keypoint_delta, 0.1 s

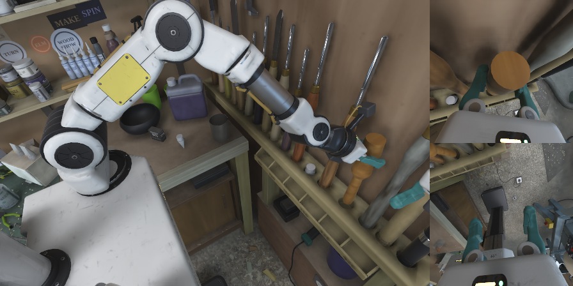R 231 316 134, 0 100 0, 45 0 -89, 72. L 301 456 374, 82 57 7, 8 1 -100, 43. Camera 748, -10 70 71, 99 15 0

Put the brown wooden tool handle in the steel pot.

R499500500501500500501500500 L500486499501499511502499491
